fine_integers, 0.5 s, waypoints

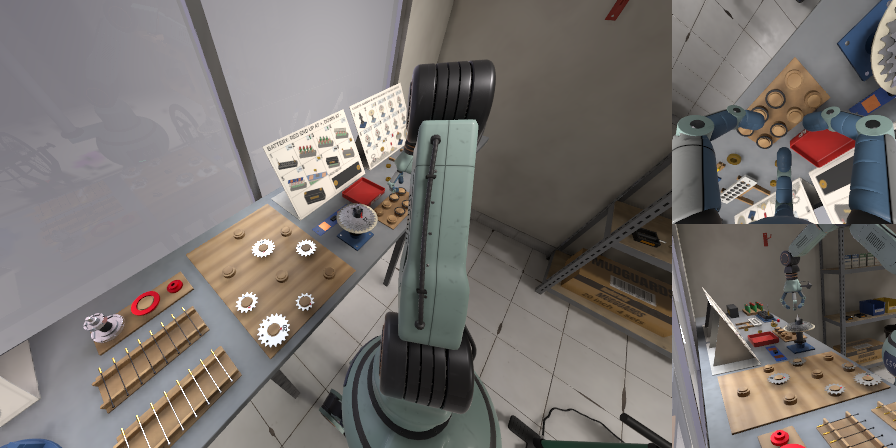R 248 -504 140, 0 0 -100, 98 20 0, 46, tips 0 -32 134, 26 15 133, -26 15 133. Base. Camera 22 149 673, 42 -52 -74, -77 -63 0
24787,-50391,13972,-19837,-24317,-27,4589,0,-3191,13395,2647,1538,13272,-2611,1540,13275,0,0,0

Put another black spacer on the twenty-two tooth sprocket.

24224,-52394,4091,-22805,-21569,-59,4614,0,-3121,13222,2745,1537,13289,-2695,1538,13293,-3,2,0
